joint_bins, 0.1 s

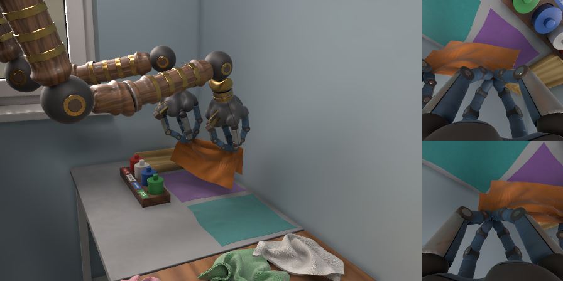R joints -14 14 18 91 4 -84 -72, 740 -224 980, 36 11 -93, 34 91 24, 6, tips 0 -14 177, 12 -2 176, -1 12 177, -12 2 177. L joints -18 17 -17 87 -5 -86 12, 676 -69 979, 34 -3 -94, -87 38 -32, 8, tips 0 15 177, 13 1 177, -1 -13 177, -13 0 177. Torso joints 629. Base. Camera -47 -1023 1341, 63 72 -30, 76 -65 3

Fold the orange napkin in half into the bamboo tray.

127 130 126 124 130 132 123 0 128 128 128 128 128 128 128 127 128 130 128 128 129 126 130 130 126 128 133 0 128 128 128 128 128 128 128 128 128 128 128 128 128 128 128 128
